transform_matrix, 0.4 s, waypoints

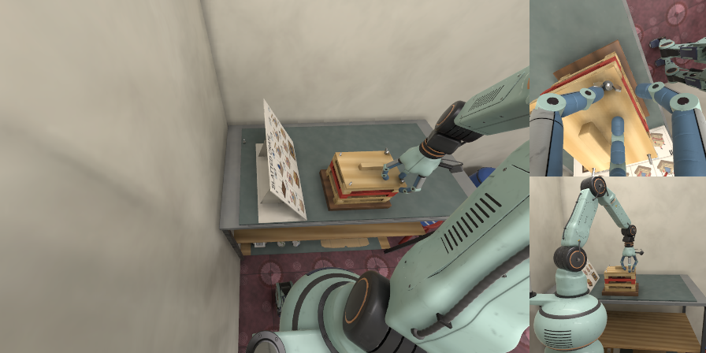R 349 -259 195, 0 0 -100, -57 82 0, 47, tips 0 -28 146, 29 17 147, -29 17 146. Base. Camera 38 206 737, 54 -3 -84, -5 -100 0
matrix: -0.822 -0.570 0.001 0.349 -0.570 0.822 -0.001 -0.259 0.000 -0.001 -1.000 0.195; gripper: 0.047; thumb: 0.000 -0.028 0.146; index: 0.029 0.017 0.147; middle: -0.029 0.017 0.146
base: 0.000 0.000 0.000

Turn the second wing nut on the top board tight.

matrix: -0.817 -0.577 0.003 0.349 -0.577 0.817 -0.003 -0.260 -0.001 -0.004 -1.000 0.195; gripper: 0.052; thumb: 0.000 -0.036 0.147; index: 0.028 0.017 0.146
